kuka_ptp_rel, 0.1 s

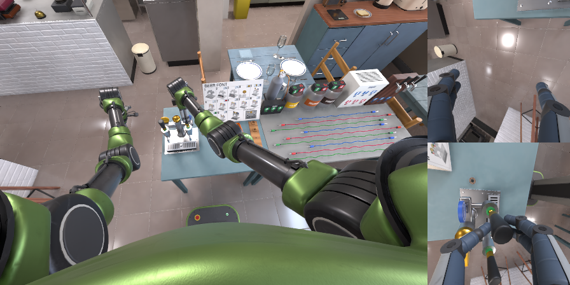R joints -30 47 42 -8 -66 -158, 648 103 1065, -27 -4 -96, -95 -17 27, 20, tips 0 -20 144, 12 17 146, -12 17 146. L joints 18 36 57 -13 -103 -16, 689 443 1044, 45 16 -88, -89 4 -45, 126, tips 0 75 145, 12 -74 147, -12 -74 147. Torso joints 831. Base. Head -6 63. Camera 99 -4 1816, 45 -5 -89, -10 -99 0

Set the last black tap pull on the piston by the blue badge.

R: PTP_REL {A1 0.01, A2 0.02, A3 -0.02, A4 0.10, A5 0.00, A6 -0.29}
R: GRIP(5.7)
